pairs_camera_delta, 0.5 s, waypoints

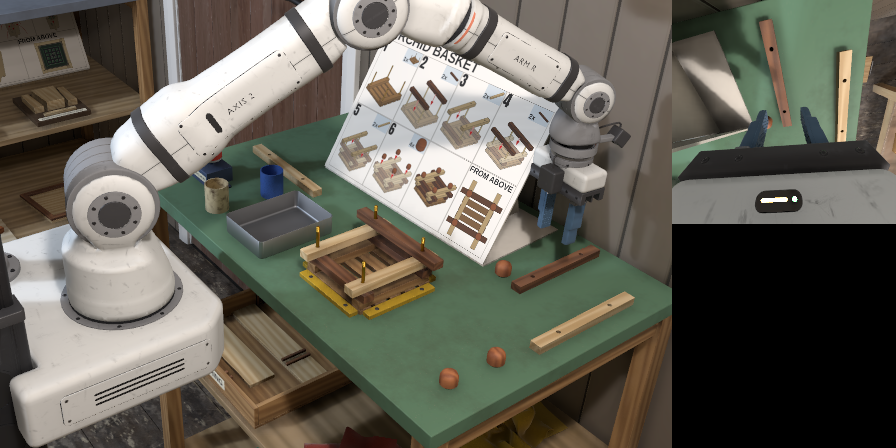R 344 6 1404, -4 85 52, 51 46 -72, 45. Base. Camera 828, 3 -85 -53

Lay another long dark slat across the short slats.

position x=+16 y=+25 z=+36 rotation rx=+0.6 ry=-4.8 rz=-3.3 | base forward=+0 left=+0 turn_left=+0.0
